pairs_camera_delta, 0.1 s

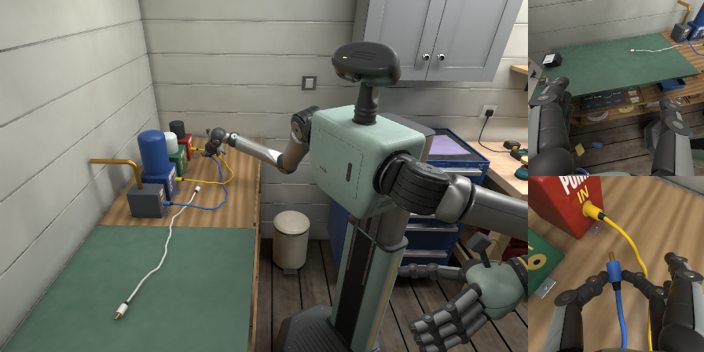R -294 -120 1713, -33 32 89, 83 -35 43, 15, tips 0 -18 144, 23 76 146, 0 14 146, -23 81 144. L 251 206 521, -86 36 36, 23 -37 90, 126, tips 0 76 145, 23 -74 147, 0 -74 147, -23 -74 147. Base. Camera 840, 1 -86 -51

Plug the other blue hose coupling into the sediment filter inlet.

R: position x=-7 y=+8 z=-23 rotation rx=+0.0 ry=-7.6 rz=-4.8 grip=-15 thumb thumb_x=+0 thumb_y=+29 thumb_z=-15 index index_x=+0 index_y=+0 index_z=+0 middle middle_x=+0 middle_y=-41 middle_z=-27 ring ring_x=+0 ring_y=+1 ring_z=-1 | L: position x=+0 y=+0 z=+0 | base forward=+0 left=+0 turn_left=+0.0
